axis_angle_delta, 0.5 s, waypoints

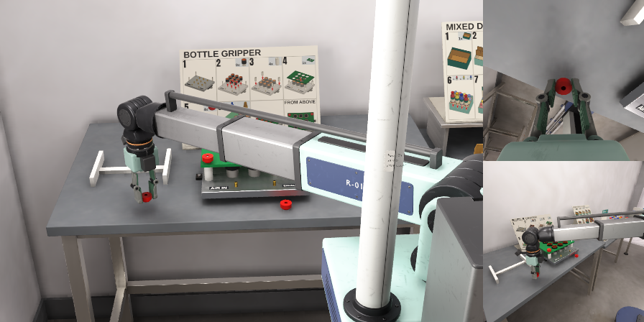R 611 601 49, 0 0 -100, 51 -86 0, 28. Camera -847 385 923, 88 -2 -48, -4 -100 -3

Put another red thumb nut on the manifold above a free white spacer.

position: 2.2 -4.0 8.9; rotation: -0.01 0.01 1.00 22.5; gripper: 1.8
